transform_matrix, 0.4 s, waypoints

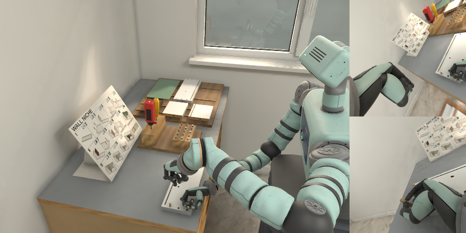R 485 191 37, 11 97 -22, 99 -13 -4, 0, tips 14 30 90, 16 46 91, 5 37 57. L 503 298 264, 0 0 -100, -94 34 0, 0, tips 18 -37 68, 14 -41 105, 5 -36 62. Base. Camera 329 927 912, 22 -82 -52, -97 -25 -2
right matrix: 0.069 0.991 0.114 0.485 0.212 -0.126 0.969 0.191 0.975 -0.043 -0.219 0.037; gripper: 0.000; thumb: 0.014 0.030 0.090; index: 0.016 0.046 0.091; middle: 0.005 0.037 0.057
left matrix: -0.342 -0.940 0.004 0.503 -0.940 0.342 -0.002 0.298 0.000 -0.005 -1.000 0.264; gripper: 0.000; thumb: 0.018 -0.037 0.068; index: 0.014 -0.041 0.105; middle: 0.005 -0.036 0.062
base: 0.000 0.000 0.000

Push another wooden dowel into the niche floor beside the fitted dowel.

right matrix: 0.069 0.991 0.114 0.488 0.212 -0.126 0.969 0.191 0.975 -0.043 -0.219 0.036; thumb: 0.014 0.032 0.090; index: 0.016 0.044 0.090; middle: 0.005 0.036 0.056
left matrix: -0.335 -0.942 0.002 0.503 -0.942 0.335 0.001 0.297 -0.001 -0.002 -1.000 0.264; thumb: 0.018 -0.038 0.068; index: 0.015 -0.041 0.105; middle: 0.005 -0.036 0.063
